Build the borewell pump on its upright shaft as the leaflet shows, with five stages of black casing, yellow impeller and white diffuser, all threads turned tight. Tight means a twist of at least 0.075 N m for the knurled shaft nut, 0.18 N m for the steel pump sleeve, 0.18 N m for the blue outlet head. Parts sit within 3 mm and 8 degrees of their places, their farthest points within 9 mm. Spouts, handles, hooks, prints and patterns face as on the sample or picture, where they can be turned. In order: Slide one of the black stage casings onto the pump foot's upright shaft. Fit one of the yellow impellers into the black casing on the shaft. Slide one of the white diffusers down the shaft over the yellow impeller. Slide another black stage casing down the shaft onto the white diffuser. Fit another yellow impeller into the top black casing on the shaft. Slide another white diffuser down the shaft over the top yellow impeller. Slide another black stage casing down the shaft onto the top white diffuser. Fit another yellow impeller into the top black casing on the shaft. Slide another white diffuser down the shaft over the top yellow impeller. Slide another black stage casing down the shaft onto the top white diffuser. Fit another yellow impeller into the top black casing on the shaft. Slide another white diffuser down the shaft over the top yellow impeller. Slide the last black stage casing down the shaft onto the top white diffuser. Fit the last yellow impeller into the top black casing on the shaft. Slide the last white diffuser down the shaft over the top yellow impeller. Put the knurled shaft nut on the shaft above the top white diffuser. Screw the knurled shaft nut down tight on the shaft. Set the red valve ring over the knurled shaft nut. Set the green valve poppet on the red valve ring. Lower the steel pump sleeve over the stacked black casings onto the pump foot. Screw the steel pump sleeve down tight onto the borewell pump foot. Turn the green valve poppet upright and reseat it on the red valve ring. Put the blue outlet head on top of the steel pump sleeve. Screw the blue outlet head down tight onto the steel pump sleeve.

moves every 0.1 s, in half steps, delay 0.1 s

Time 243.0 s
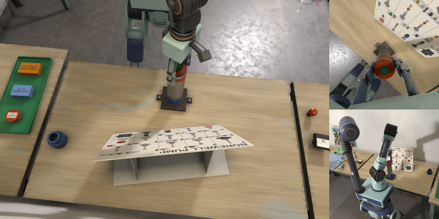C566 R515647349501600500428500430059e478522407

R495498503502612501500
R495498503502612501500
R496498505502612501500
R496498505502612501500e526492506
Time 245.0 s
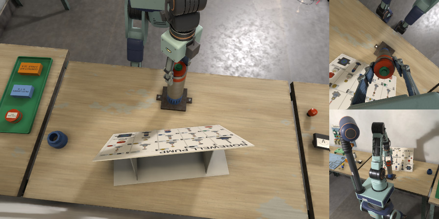C566 R515646349500600500569501572070e498517412

hold
hold
hold
R499500502501456498500
R499500502501412498500
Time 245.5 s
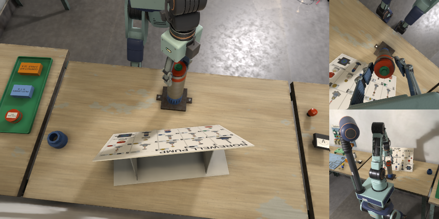C566 R515647349500600500566500575072e498517412

R498500499500394500500
R500500500500394500500e478504495
R500500500500396500500
R498500499500396500500
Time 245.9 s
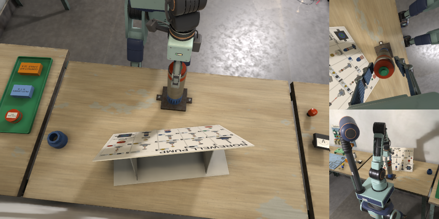C566 R515647349500600500495500600072e494517411

R500500500501394498500
R500500500501394498500
R499500502501394498500
R499502502500394500500e471506494
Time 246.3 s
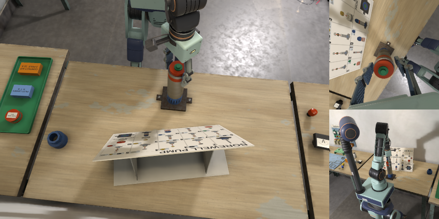C566 R515647349500600500425500566072e490518410

R500502500500396500500
R500500500500394500500
R500500500501396498500
R500500500501396498500
